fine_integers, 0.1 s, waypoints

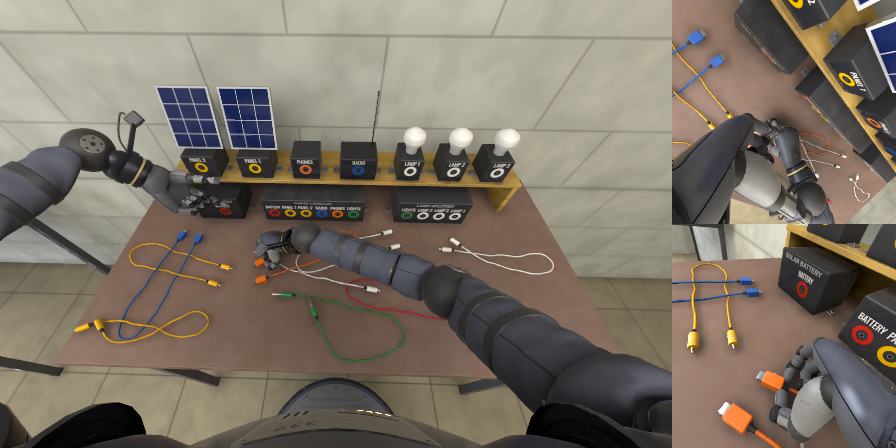R 489 204 -4, -24 35 -91, 82 57 0, 4, tips 19 33 106, 18 59 108, 6 43 68, -10 40 61, -21 40 55. L 533 265 230, -3 -97 -26, -25 -24 94, 71, tips 15 12 123, 15 -104 124, 6 -44 74, -10 -40 66, -21 -39 60. Base. Head 0 53. Camera 124 0 655, 61 0 -80, 0 -100 0
48886,20381,-396,-12714,-24285,-2807,375,1878,3262,10643,1850,5936,10765,646,4339,6836,-962,4006,6056,-2071,3973,5498,53310,26519,23020,18149,-2485,1482,7104,1515,1230,12299,1522,-10368,12439,594,-4381,7418,-987,-3975,6604,-2106,-3897,5971,0,0,0,4,9199

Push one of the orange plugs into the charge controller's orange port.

48890,20364,-524,-12729,-24274,-2782,0,2033,5231,9498,2222,4041,9525,646,4339,6624,-966,4005,5836,-2003,4019,5514,53364,26464,22985,18147,-2483,1479,7188,1508,1197,12309,1507,-10569,12416,607,-4362,7387,-1004,-3979,6573,-2174,-3912,5987,0,0,2,-54,9195
